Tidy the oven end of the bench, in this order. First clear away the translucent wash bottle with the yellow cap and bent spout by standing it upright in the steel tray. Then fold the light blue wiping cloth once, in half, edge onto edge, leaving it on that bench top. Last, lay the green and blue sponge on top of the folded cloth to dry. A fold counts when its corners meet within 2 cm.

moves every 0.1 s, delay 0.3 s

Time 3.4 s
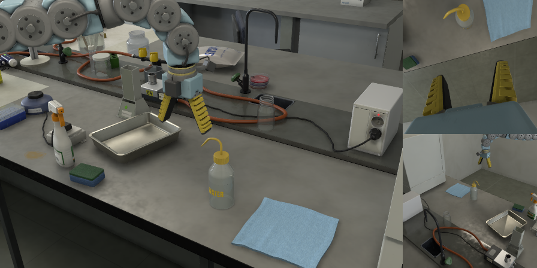C527 R489623500500600500583500445092e434552486

hold
B504500498
B515500493
B529500486
B541501479
B551502474
B557503472
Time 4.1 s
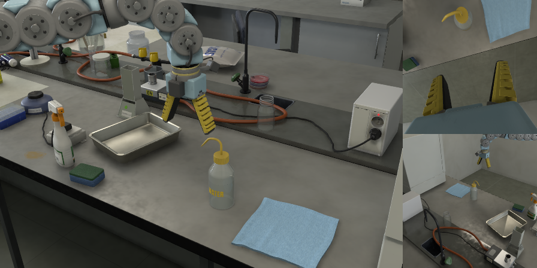C527 R493623501500600500582500443092e437552487

B559504471
B556505472
B550506475
B541505479
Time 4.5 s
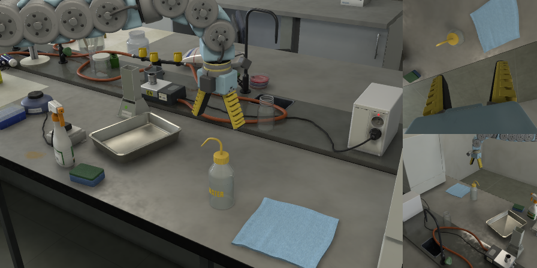C527 R512623506500600500578500437092e453552495

B529504485
B515503492
hold
hold
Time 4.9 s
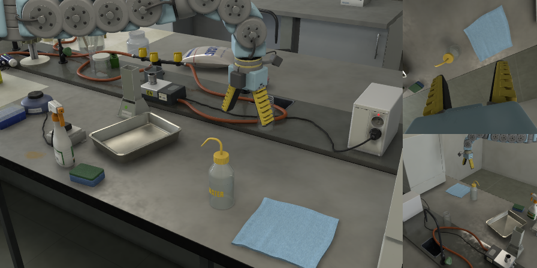C527 R529623509500600500573500431092e471552504

hold
hold
hold
R499501501500502500500e500496503
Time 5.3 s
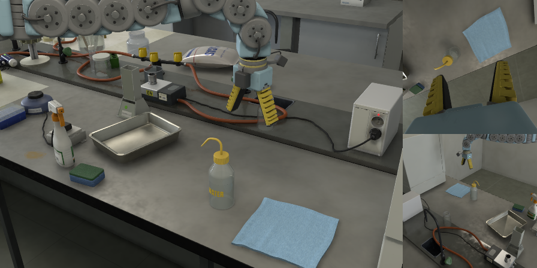C527 R530623509500600500572500431092e474552505

R497504503500505500500e499491507
R493507507500509500500e496487511
R489510510500513500500e492492512
R488511513500516500500
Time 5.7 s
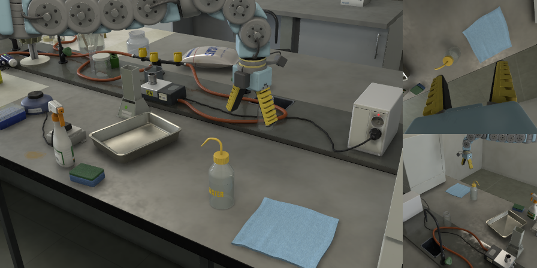C527 R530623510500600500571500429092e473551506

R488513512500518500500
R487514512500518500500
R487514513499518500500
R487513512499518500500
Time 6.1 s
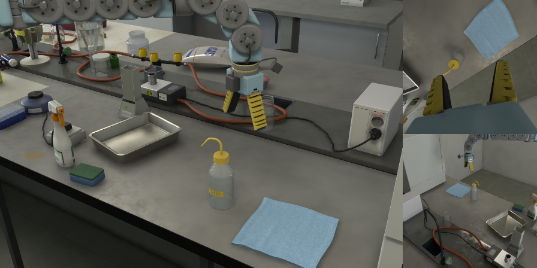C527 R525628514500600500554500416092e471548510

R487513512500518500500
R487513511500518500500
R487513511500518500500
R487512511500517499500
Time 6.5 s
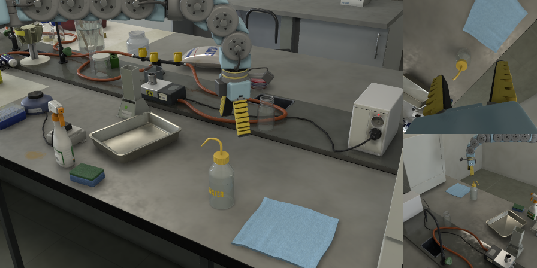C527 R519634520500600500529500404092e466550516

R488511509500515500500
R491508507500510500500
R496504503500506500500
R499502502500503500500
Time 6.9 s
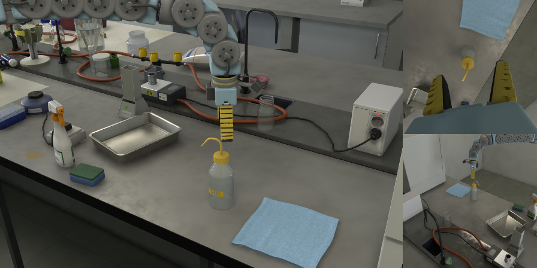C527 R513640525500600500502500400092e462552520

hold
R500500500
hold
R500500500
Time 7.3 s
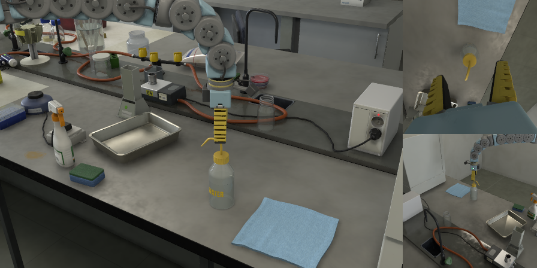C527 R512642526500600500493500400092e460553522

R500506500
R500514501500500500490
R500526501
R501535501500500500481
R500538500
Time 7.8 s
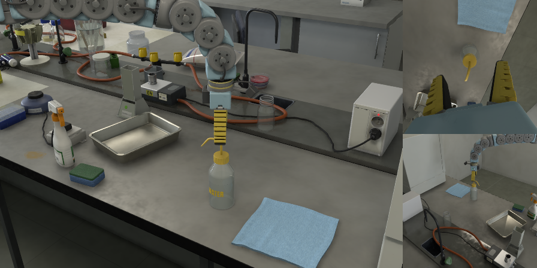C527 R512644526500600500494500400092e460554522

R499535499500500499497
R500525500
R500516500501500499460
R500508500501500500460
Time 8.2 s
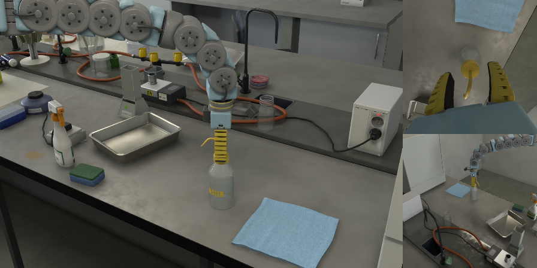C527 R512659526499600499493499400071e462565521

R500503500501500500465
hold
hold
hold
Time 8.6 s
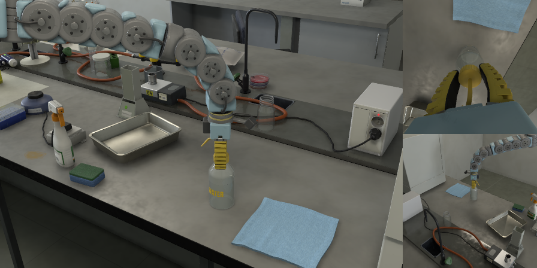C527 R512665526500600500493500400038e463572520

hold
R500495500500500500500
R499488501500500500490
R499475507
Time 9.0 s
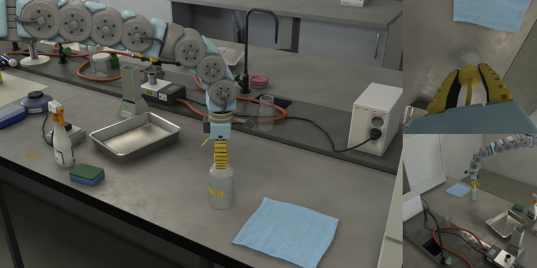C527 R512665526500600500493500400037e463571519

R496467515
R490471530
R484481542
R480487547
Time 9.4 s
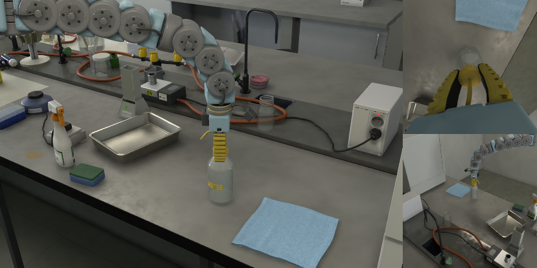C527 R511658528500600501493501400037e462566521

R480486547
R478487547
R477489545
R475491544
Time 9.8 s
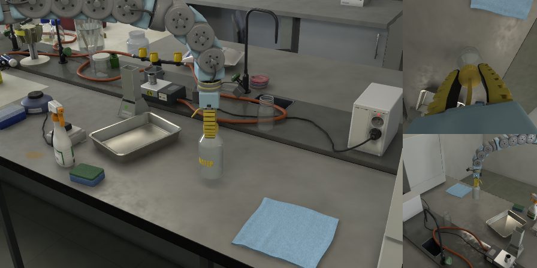C527 R503650546500600500493500400037e456557532

R474492544
R472493543
R470493542
R468495541
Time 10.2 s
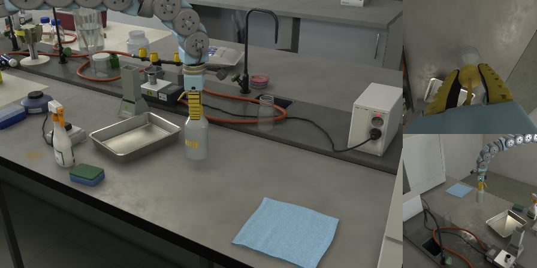C527 R492645566500600500493500400037e447553546

R467497540
R466498538
R464499537
R463501535
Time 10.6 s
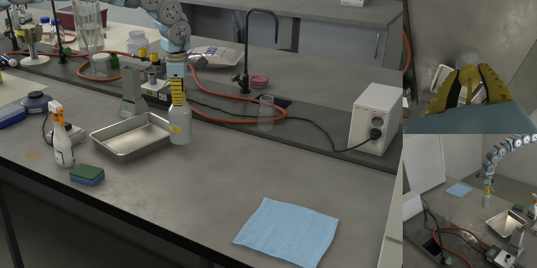C527 R479643584500600500494500400037e437550557

R461502534
R460502533
R460503532
R460505530
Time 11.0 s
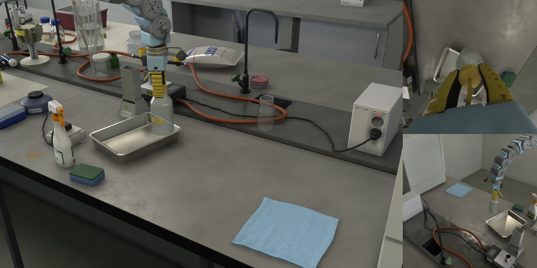C527 R462644600500600500493500400037e426549568

R461510528
R471522520
R484533511
R494532504
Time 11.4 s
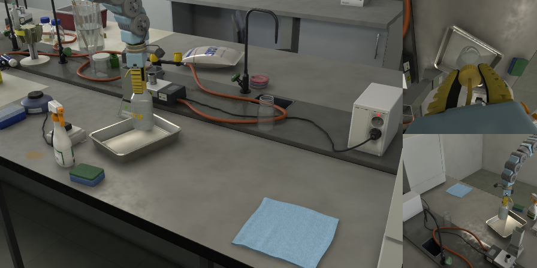C527 R444646614500600500493500400037e414550577

R499526500
R502516501
R501512499
R500505500
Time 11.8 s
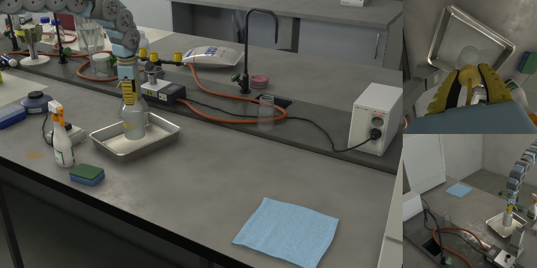C527 R437660618500600500494500400037e407563580

hold
hold
R501501500500500500513
hold
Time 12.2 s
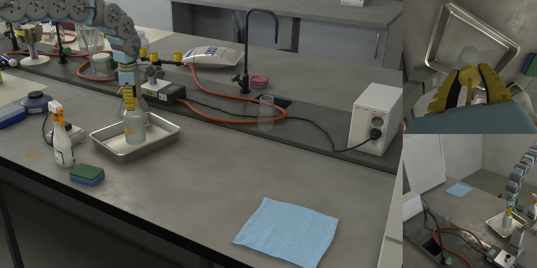C527 R437664618500600500493500400037e408569579

hold
hold
hold
hold
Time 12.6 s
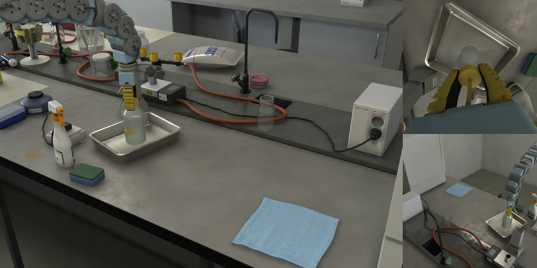C527 R437664618500600500493500400037e408569579

hold
hold
R500500500500500500523
R500499500
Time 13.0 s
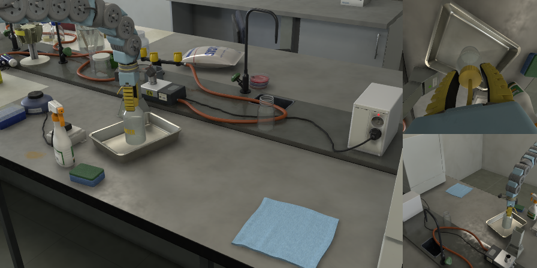C527 R437664618500600500493500400047e408569579

R500494500
R500487500
R500478500
R500469500
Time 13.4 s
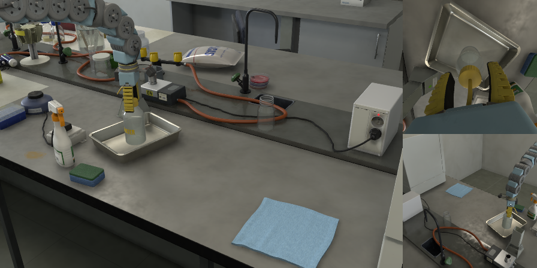C527 R437664618500600500493500400070e408569579

R500466501
R500469501e496473501
R501477500499500500479e497483500
R501485501e498488501
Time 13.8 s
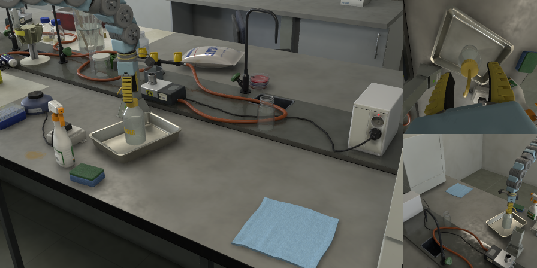C527 R437652618500600501493501400070e408558580

R501493499e498496500
R500497500e498500500
hold
hold
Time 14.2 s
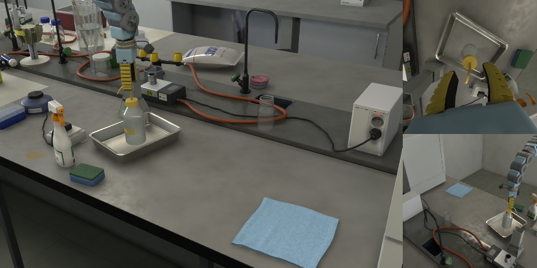C527 R437643618500600500494500400051e407548580

R500501500500500500500
hold
hold
hold
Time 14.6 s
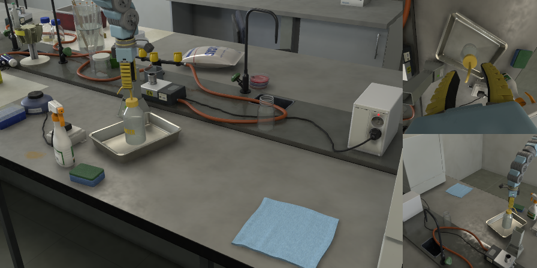C527 R437643618500600500494500400050e406548580

B503500495
B509502486
B516504476
B523504466
B530506457
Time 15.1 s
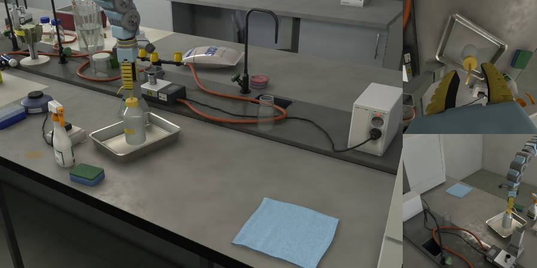C527 R440644618500600500493500400050e407548580

B535510449
B540512442
B545515436
B549519431
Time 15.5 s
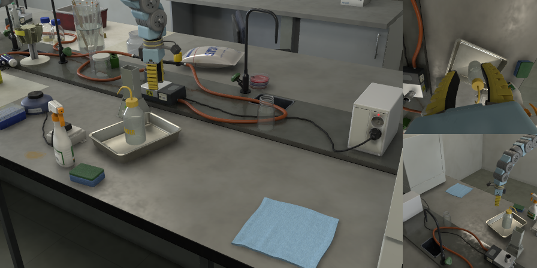C527 R464643615500600500481500402050e425548581

B551523426
B551527423
B551531422
B550534422
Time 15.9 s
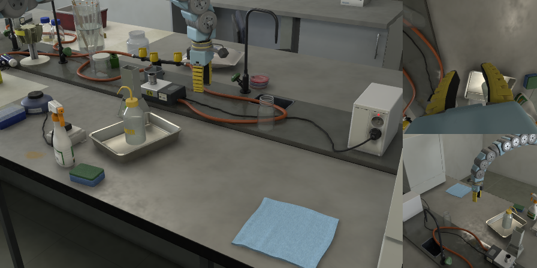C527 R505643606500600500462500408050e459548580

B547537422
B543538424
B538538427
B533538432
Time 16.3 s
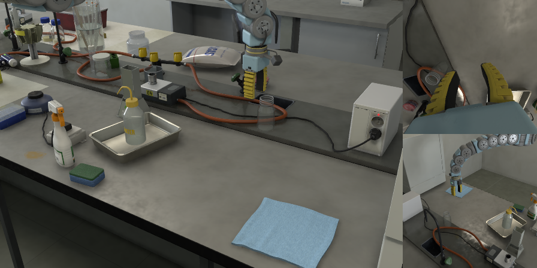C527 R545643590500600500441500420050e495548575

B528535438
B523532445
B518528452
B514524461
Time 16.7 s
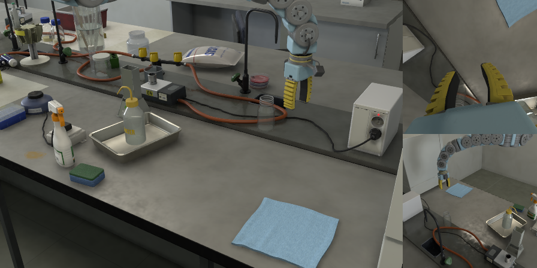C527 R573643569500600500424500434050e522549566

B510518470
B507513479
B503507489
hold
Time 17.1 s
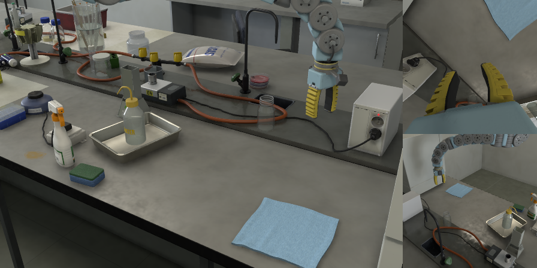C527 R585643555500600500416500446050e535548557

hold
hold
hold
R498504496500499500500
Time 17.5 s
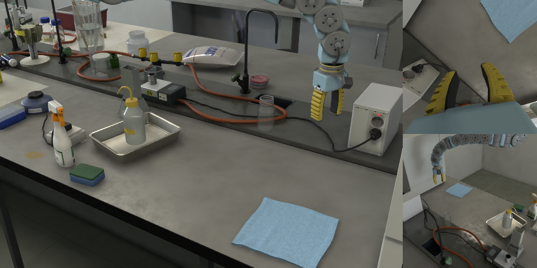C527 R587643551500600500415500448050e539548555

R496509492500497500500
R493518484500493500500
R490525477500491500500
R486531471500489500500
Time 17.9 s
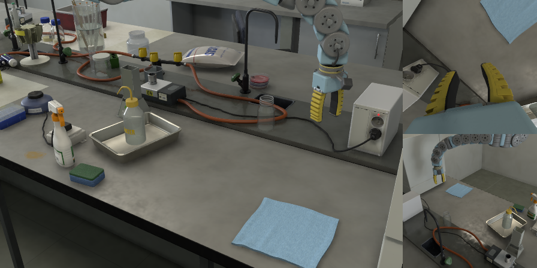C527 R587645550500600500415500447050e538549554

R483535470500487500500
R483536469500487499500
R482535470500487499500
R482535471500487499500
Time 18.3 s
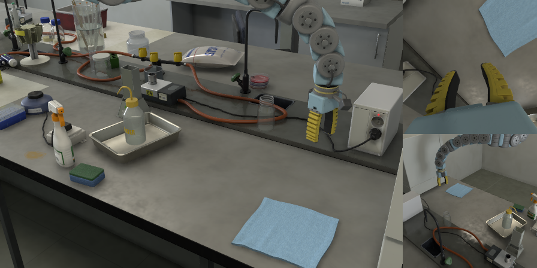C527 R582657540499600500424499435050e539554547

R482535472500487500500
R482533474500488500500
R482529479500490500500
R488520485500493499500
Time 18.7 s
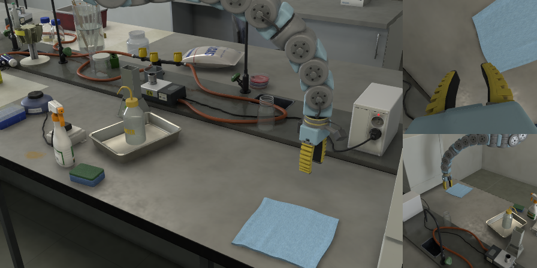C527 R574673527500600500439500421050e538563537

R494511491500495499500
R498504496
hold
hold
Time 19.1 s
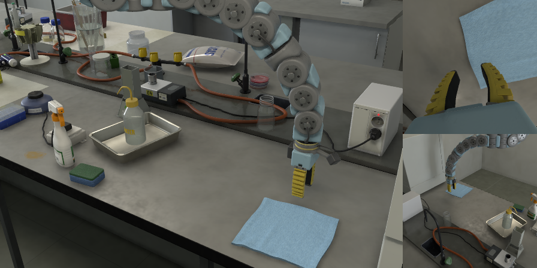C527 R567684518500600500451500413050e537572528

hold
hold
R500505500500500500496
R500510499500500500487
R498519498
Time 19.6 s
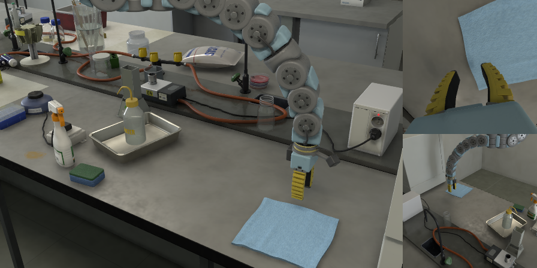C527 R567685518500600500452500412050e536573527

R497526497500500500495
R497525499
R500520499
R500516500
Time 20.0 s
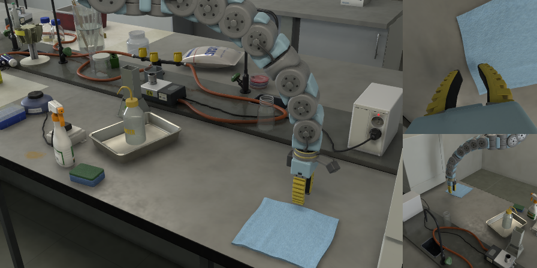C527 R567691517500600500452499413036e536578528

R501510500
R499506500
R497506501501500500492
R497505501
